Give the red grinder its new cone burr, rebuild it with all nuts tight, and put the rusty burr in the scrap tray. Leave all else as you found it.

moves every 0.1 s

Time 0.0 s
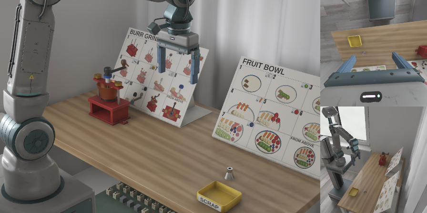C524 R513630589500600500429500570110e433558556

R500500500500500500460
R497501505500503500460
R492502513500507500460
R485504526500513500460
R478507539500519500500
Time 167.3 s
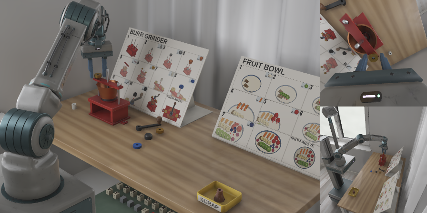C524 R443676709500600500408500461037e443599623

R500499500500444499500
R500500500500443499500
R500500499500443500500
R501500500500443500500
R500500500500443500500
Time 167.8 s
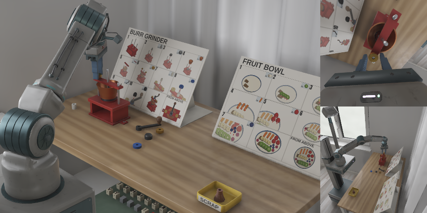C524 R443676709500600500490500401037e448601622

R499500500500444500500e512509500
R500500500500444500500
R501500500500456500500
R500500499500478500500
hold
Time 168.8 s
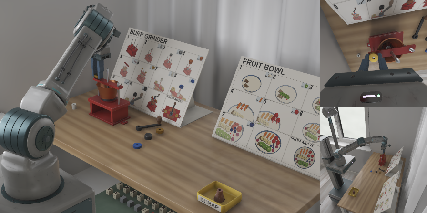C524 R443676709500600500566500425025e453605622

hold
R500500500500513500500
R500500500500537500500
R500500500500553500500
R500500500500558500500
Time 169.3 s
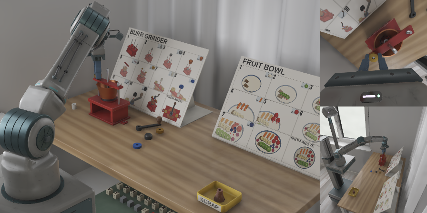C524 R443676709500600500514500401025e450603622

R500500500500559500500
R500500500500559500500
R500499500500559500500
R500499500500559500500
R500499499500559500500e492495500
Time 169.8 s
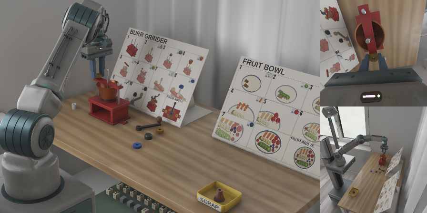C524 R443676709500600500418500443025e444600623

R500499499500559500500
R500499499500559500500
R500499499500559500500
R500499499500559500500
R499499499500559500500
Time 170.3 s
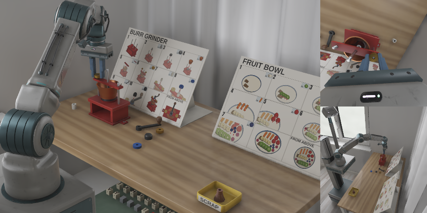C524 R443676709500600500413500549025e438598623

R499499500500559500500
R499499500500559500500
R499499500501558500500
R499499500501558500500
R499499500500559500500
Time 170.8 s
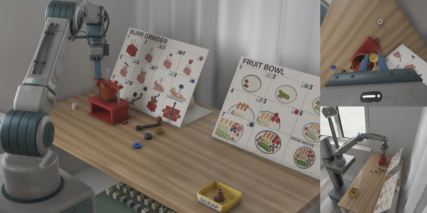C524 R443676709500600500505500600025e431597624

R499499500501559500500
R499499500501559500500
R499499500501559500500
R499499501501546500500
R499499501501522500500
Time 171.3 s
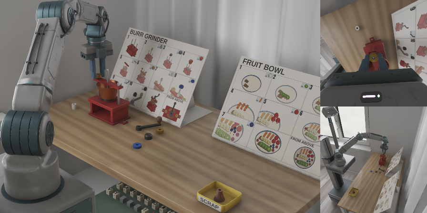C524 R443676709500600500585500553025e425597625

hold
hold
R500500500500500500500
hold
hold
hold
R500500500500500500500
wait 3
R500500500500500500512
hold
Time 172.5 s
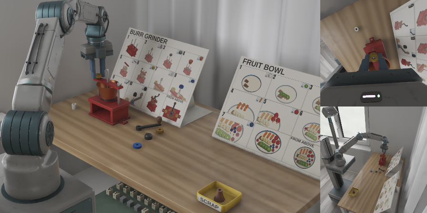C524 R443676709500600500586500551034e425597625

hold
R500499500500484500500
R500499500501461500500
R500499500501447500500
R500499500500444500500
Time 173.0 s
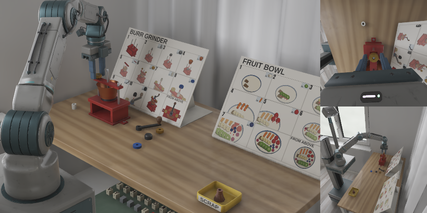C524 R443676709500600501552500586037e427596624

R499500500499444500500
R500501500499443500500
R500500500500443500500
R500500500500443500500
R500500499500443500500
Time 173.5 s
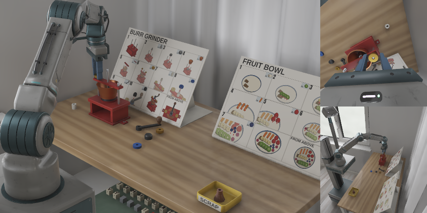C524 R443676709500600500450500586037e434597624

R500500500500443500500
R501499500500444500500
R501500500500444500500
R500500499500443500500
R500500499500443500500
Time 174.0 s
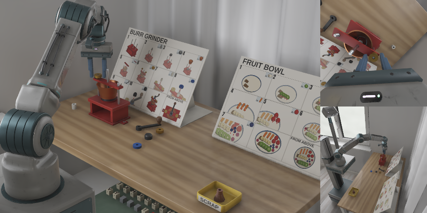C524 R443676709500600500400500497037e440598623

R500500500500443500500
R500500500500443500500
R500500500500444500500e514505498
R500500499500444500500
R500500500500443500500
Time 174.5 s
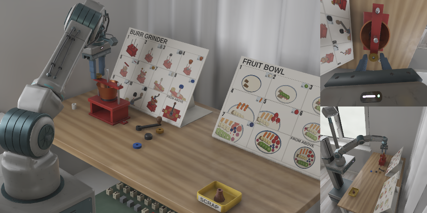C524 R443676709500600500454500411037e446601623

R500500500500443500500
R500500500501443500500
R500500499500444500500
R500500500500458500500
R500500500500481500500
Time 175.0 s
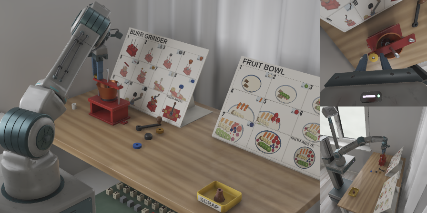C524 R443676709500600500549500413037e451603622

hold
hold
R500500500500500500463
hold
hold
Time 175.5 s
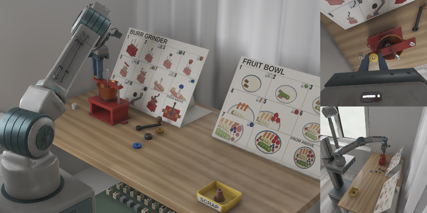C524 R443676709500600500553500415025e451603622

R500500500
R500500500500501500500
R500500500500516500500
R500500500500539500500
R500500500500553500500
R500500500500558500500
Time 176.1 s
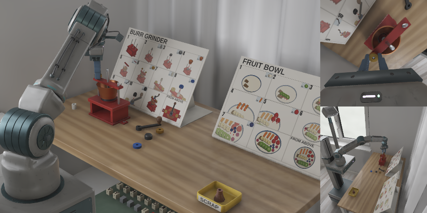C524 R443676709500600500495500400025e448602623

R500500500500558500500
R500500500500558500500e492496500
R500500500500558500500
R500500500500559500500
R500500500500559500500
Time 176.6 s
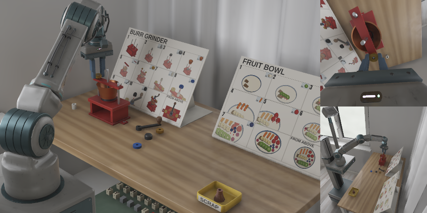C524 R443676709500600500409500459025e443599623

R500500500500558500500
R500500500500558500500
R500500500500558500500
R499499500500558500500
R499499500500558500500
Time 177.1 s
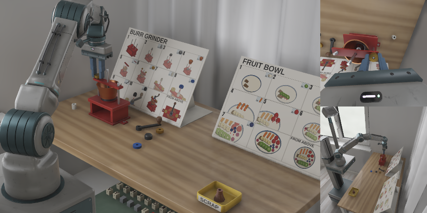C524 R443676709500600500422500562025e436597624

R499499500500559500500
R499499500500559500500
R499499500500558500500
R499499500500558500500
R499499500501558500500
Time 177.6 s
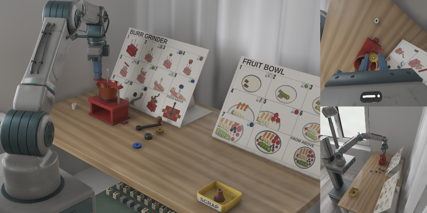C524 R443676709500600500520500598025e430597625

R499499500501558500500
R499499501501543500500
R499499501501520500500
hold
hold
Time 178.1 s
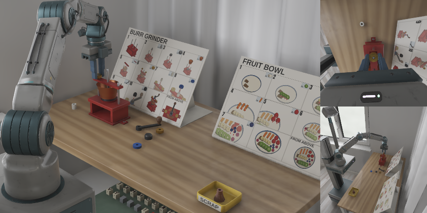C524 R443676709500600500566500575025e426597625

R500500500500500500500
hold
hold
hold
R500500500500500500500
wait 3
R500500500500500500512
hold
hold
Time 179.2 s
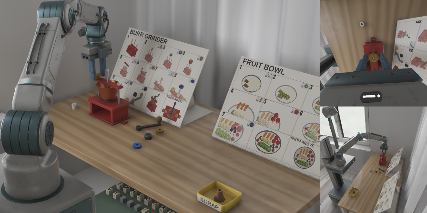C524 R443677709500600500566500575037e426597625

R500493500500498500500
R500482500501497500500
R506470495501491500500
R515462488500483500500
R528466479500478500500
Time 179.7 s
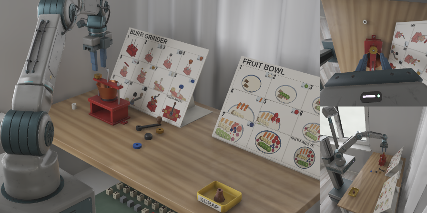C524 R446665707500600500554500584037e428592621

R539478470500477500500
R546490464499478500500
R548498463499478500500
R547505463500478500500
R546510464500477500500
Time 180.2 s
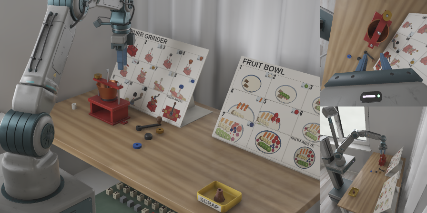C524 R470660689500600500515500599037e439581608

R546516465499476500500
R544523467499475500500
R540531469500474500500
R536538472500472500500
R530546477500472499500
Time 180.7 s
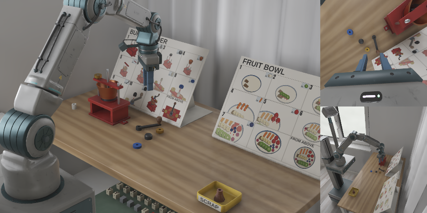C524 R493674672500600500467500594037e452581602

R523552482500474499500
R516552487500476500500
R510550492500479500500
R505540496500484500500
R501527499500490500500
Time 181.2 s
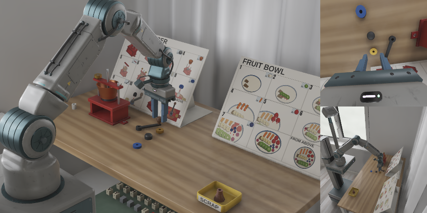C524 R501701666499600500431500573037e464591604

R501516499500494499500
R500510500
R500504500500499500500
hold
hold
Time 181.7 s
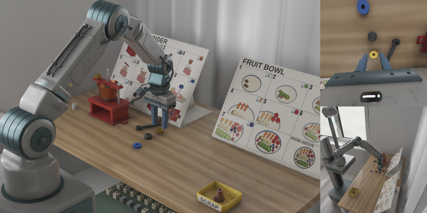C524 R501706665500600500427500568037e465593606

hold
R500506500
R500513500
R500515501
R500512501
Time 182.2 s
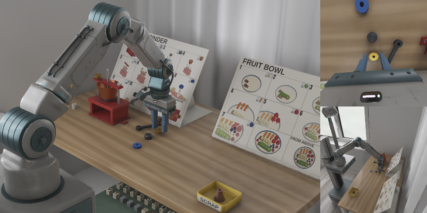C524 R501710666500600500427500568037e466596607

R500506500
R500502499
hold
hold
R500500500500500500480
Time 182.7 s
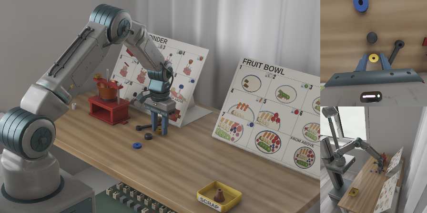C524 R501712666500600500427500568031e466596608

hold
hold
hold
R500498500500499500500
R500490500500494500500
R500480500500486500500
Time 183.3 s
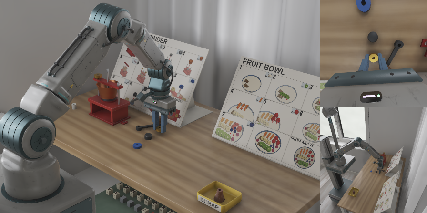C524 R501709666500600500423500563025e466596607

R499469501500472500500
R497462502500459500500
R495460503500452500500
R493461504500450500500
R490464507500450500500
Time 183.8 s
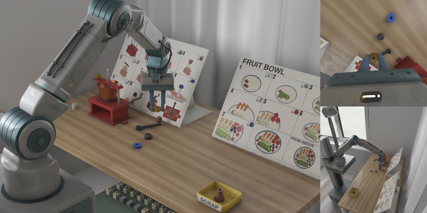C524 R498689667500600500401500487025e467588598

R488467508500450500500
R486470509500450500500e504495489
R484472511500449500500
R482475513500449500500
R479478514500450500500
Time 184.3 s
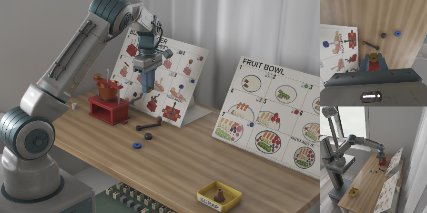C524 R489674673500600500453500412025e468585593

R477481515500450500500
R475483517500450500500
R472486518500450500500
R470489520500450500500
R468491521500451500500
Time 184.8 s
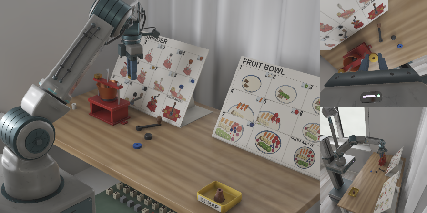C524 R474665683500600500544500410025e468587596

R468494521500454500500
R474497517500463500500
R482499512500474500500
R490499508500485500500
R494500504501492500500
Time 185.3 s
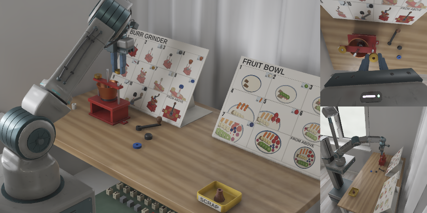C524 R464664690500600500583500445025e466591603

R497500501
hold
hold
hold
R500507500
R500515500
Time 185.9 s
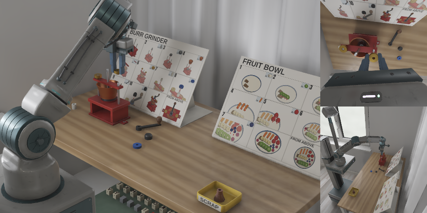C524 R463665690500600501584500446025e467592603

R500519500
R500518500
R500514500e505507503
R500510500
R500505499
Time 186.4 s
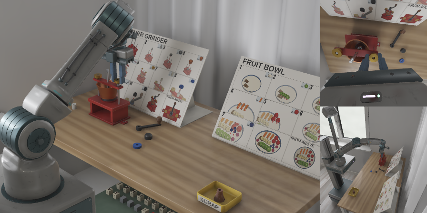C524 R463674690500600500584500446025e469595604

R500501499
hold
hold
R500502500
R500505500500504500500
R500504500499524500500
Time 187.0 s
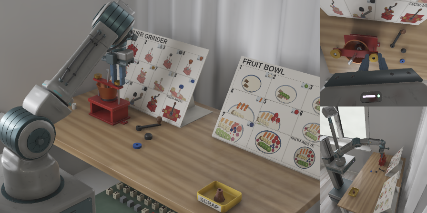C524 R463675690500600501583500444025e469595604

R500502499500546500500
R500502499500557500500
R500502499500559500500
R499501500500559500500
R499501500500559501500
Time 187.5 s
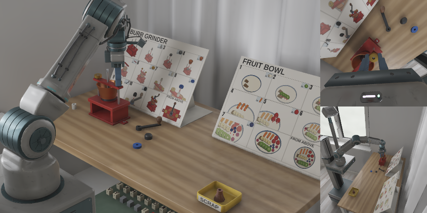C524 R463675690501600500498500400025e461590606

R499501500500559501500
R499501500500559501500
R499501500500559500500
R499501500500559500500e488496503
R499501500500559501500
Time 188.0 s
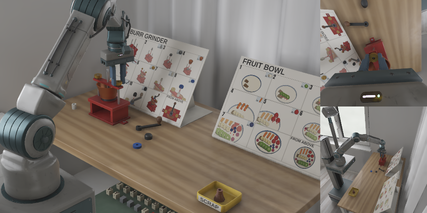C524 R463675690500600500409500458025e453587607

R499501500500559501500
R499501500500559500500
R499501501500559500500
R500501501501559501500
R500501501501559500500
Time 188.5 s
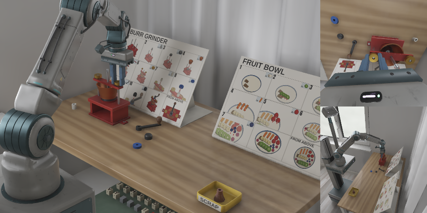C524 R463676690500600500422500563025e445585610

R500501501500559500500
R500501501501559500500
R500501501501559500500
R500501501501559501500
R500501501501558500500
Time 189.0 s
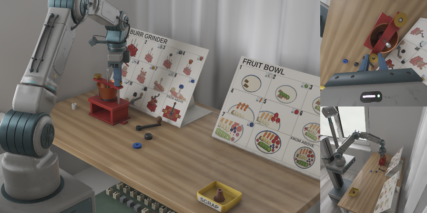C524 R463676690500600500522500598025e437584612

R500500501500554500500
R500500500500534500500
R500500500501513500500
hold
hold
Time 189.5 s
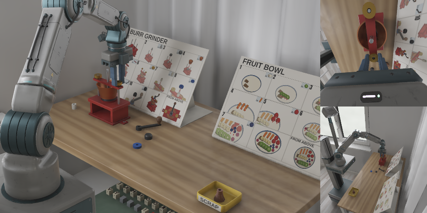C524 R463676690500600500568500573025e433585614

R500500500500499500512
hold
hold
R500500500
R500500500500496500500
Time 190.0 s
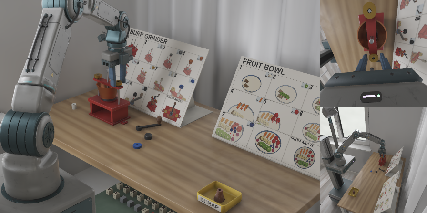C524 R463676690500600500568500574037e433585614

R500500500500476500500
R500500500500455500500
R501500500500446500500
R500500500500444500500
R500500500500443500500
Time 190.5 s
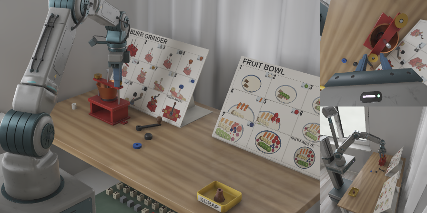C524 R463676690500600500497500600037e438585612

R500500499500443500500
R500500499500443500500
R500500500500443500500e517502495
R500500500500444500500
R501500500500444500500
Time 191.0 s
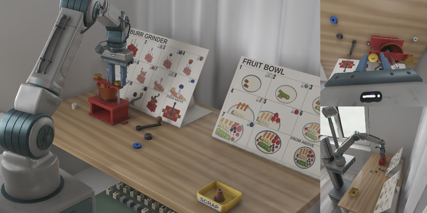C524 R463676690500600500411500545037e447585609

R500500500500443500500
R500500500500443500500
R500500500500443499500
R500500500500444499500
R500500499500444500500
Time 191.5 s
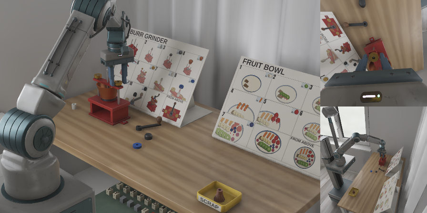C524 R463676690500600500418500443037e454587607

R500500499500443500500
R500500499500443500500
R500500500500443500500e517509497
R500500501500443500500
R500500500500444500500
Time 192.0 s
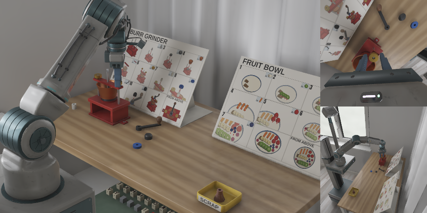C524 R463676690500600500511500401037e463591606

R500499500500444499500
R500500499500447499500
R500500500500467500500
hold
R500500500500498500500
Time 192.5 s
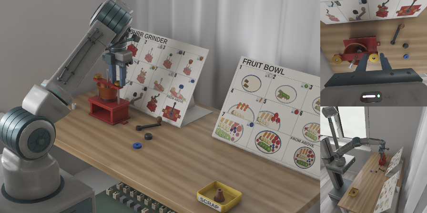C524 R463676690500600500573500432037e467594605

hold
hold
R500500500500501500480
hold
hold
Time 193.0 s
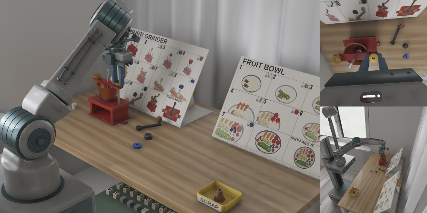C524 R463676690500600500573500432025e467594605

hold
R500500500500504500500
R500500500500524500500
R500500500500547500500
R500500500500557500500
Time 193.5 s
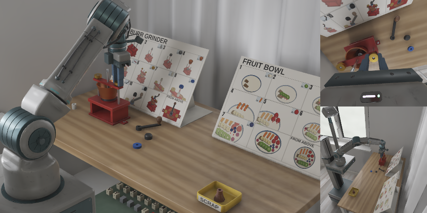C524 R463676690500600500545500411025e464592605

R500500500500558500500e488493502
R500500500500559500500
R500500500501559500500
R500500500501559500500
R500500500500559500500
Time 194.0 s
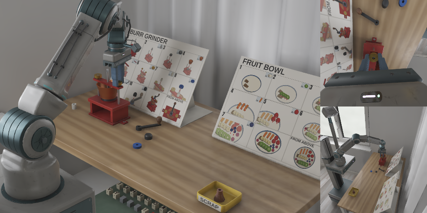C524 R463676690500600500440500420025e457588607

R500500500500559500500
R500500500500559500500
R500500500500559500500
R500500500501559500500
R500500500501559500500
